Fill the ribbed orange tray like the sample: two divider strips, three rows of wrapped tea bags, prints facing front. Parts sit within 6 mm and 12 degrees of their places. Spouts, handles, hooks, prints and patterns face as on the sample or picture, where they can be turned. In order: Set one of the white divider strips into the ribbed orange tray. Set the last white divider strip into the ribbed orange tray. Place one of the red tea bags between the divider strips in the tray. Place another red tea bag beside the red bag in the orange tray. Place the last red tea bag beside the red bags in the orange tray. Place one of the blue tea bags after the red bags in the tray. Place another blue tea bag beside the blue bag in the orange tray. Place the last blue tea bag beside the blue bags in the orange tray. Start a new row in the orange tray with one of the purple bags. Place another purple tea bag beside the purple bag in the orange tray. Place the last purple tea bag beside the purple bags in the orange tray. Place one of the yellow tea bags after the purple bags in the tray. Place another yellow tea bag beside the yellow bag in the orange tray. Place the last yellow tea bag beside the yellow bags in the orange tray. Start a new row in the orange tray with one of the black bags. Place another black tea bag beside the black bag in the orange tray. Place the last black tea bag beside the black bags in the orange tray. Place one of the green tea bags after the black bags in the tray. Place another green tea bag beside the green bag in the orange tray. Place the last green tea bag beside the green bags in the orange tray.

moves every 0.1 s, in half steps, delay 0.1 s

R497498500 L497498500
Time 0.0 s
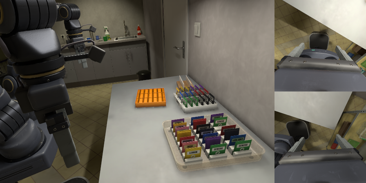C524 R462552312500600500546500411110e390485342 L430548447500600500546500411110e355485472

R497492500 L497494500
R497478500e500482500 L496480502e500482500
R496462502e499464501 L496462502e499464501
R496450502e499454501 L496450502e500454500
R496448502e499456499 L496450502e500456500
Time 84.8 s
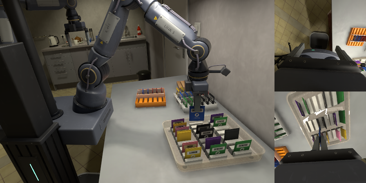C524 R547590394500600499479500402004e493480419 L410533511500600500599500486110e346470465

R445502588501540501500
R445500588500540500500
R445500588500540500500
R445500588501540501500
R446500590501540501500
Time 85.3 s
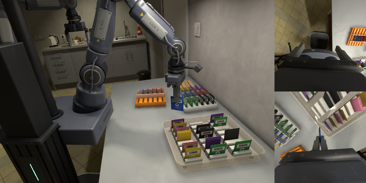C524 R533590418500600500445499417004e481473422 L410533511500600500599500486110e346470465

R448500588501540499500
R445500588501540499500
R445500588500540500500
R445500588501542501500
R444502590501542501500
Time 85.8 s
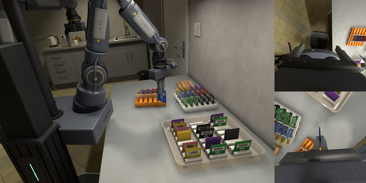C524 R519591442500600500419500442004e475471420 L410533511500600500599500486110e346470465

R445502588501542501500
R446500587500540500500
R445500588501540499500
R446500590503542500500
R445502591501542501500
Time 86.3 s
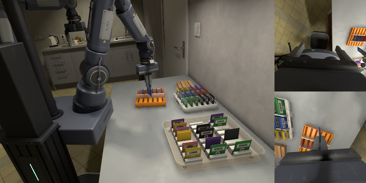C524 R505591466500600500403500475004e479473423 L410533511500600500599500486110e346470465

R446502590501542501500
R449500581501538499500
R461500559501528499500
R476500535501518501500e500502533
R485498522501512501500e481494532
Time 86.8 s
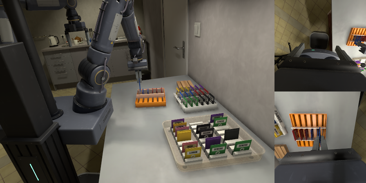C524 R494592485500600500400500503004e485476433 L410533511500600500599500486110e346470465

R485498522500510500500e473492535
R486498517500510500500e473494532
R490498510e482494519
hold
hold
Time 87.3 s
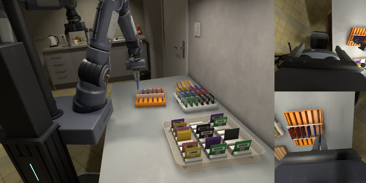C524 R492592489500600500400500509004e480474439 L410533511500600500599500486110e346470465

R500498497
hold
R499502499
R499516499
R500530497
R500538497
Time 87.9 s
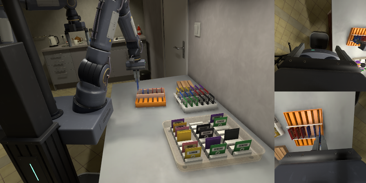C524 R492594489500600500400500509004e481475442 L410533511500600500599500486110e346470465

R499540499e499512542
R499542499e493512551
R497542500e495514553
R497538497e496516548
R499532499e494514538
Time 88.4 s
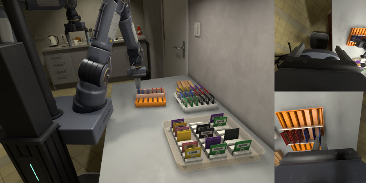C524 R492606489499600500400499509004e481479455 L410533511500600500599500486110e346470465

R499522499501500499500e495512528
R499514499e496508519
Re499504510
hold
hold
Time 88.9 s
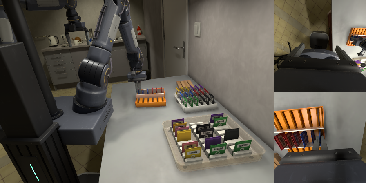C524 R492611489500600500400500509004e480480459 L410533511500600500599500486110e346470465

R499498499500500500513
hold
hold
hold
hold
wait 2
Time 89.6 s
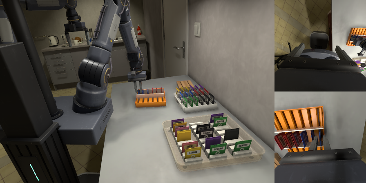C524 R492611489500600500400500509017e480480459 L410533511500600500599500486110e346470465

R501478496
R504448493500496500500e476472461
R520444475500486500500e480470448
R544460453500472500500e502482442
R563482436500464500500
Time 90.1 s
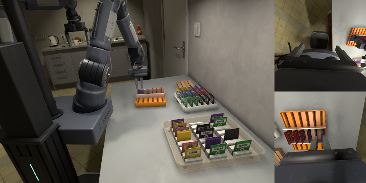C524 R497601484500600501400500499017e478475448 L409533511500600500599500486110e346470465

R568494433500460500500
R567500434499460499500
R566500433499460499500
R567500431500460500500
R567500431500460500500
